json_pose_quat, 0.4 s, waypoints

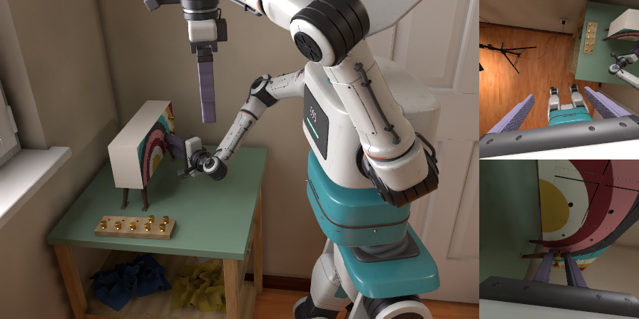R 504 -571 888, 57 -82 -1, 2 0 100, 28. L 372 28 1275, 0 0 -100, 0 -100 0, 128. Base. Camera 386 891 1630, -7 -87 -49, -99 10 -4
{"right": {"position": [0.504, -0.571, 0.888], "rotation": [0.672, 0.677, 0.219, 0.204], "gripper": 0.028}, "left": {"position": [0.372, 0.028, 1.275], "rotation": [0.001, 1.000, 0.001, 0.000], "gripper": 0.128}, "base": [0.000, 0.000, 0.000]}

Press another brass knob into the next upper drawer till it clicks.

{"right": {"position": [0.513, -0.496, 0.893], "rotation": [0.571, 0.661, 0.445, 0.196]}}
